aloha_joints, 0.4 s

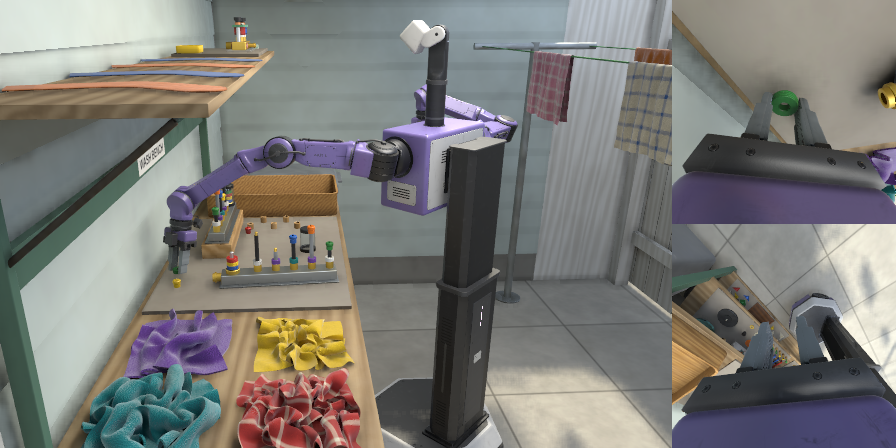R joints 141 94 59 117 42 140 43, 383 -429 272, 0 0 -100, -95 -32 0, 33. L joints 103 37 -16 43 13 -61 79, 507 681 48, -3 21 -98, -98 -18 -1, 32. Torso joints 812. Base. Camera -924 1494 749, 64 -69 -33, -73 -68 0
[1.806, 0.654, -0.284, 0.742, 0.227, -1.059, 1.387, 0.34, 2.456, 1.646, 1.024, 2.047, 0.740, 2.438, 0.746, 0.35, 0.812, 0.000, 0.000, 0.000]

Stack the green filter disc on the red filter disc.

[2.354, 0.554, -0.525, 1.385, 0.005, -0.807, 1.237, 0.00, 2.456, 1.645, 1.023, 2.047, 0.742, 2.435, 0.749, 0.35, 0.813, 0.000, 0.000, 0.000]
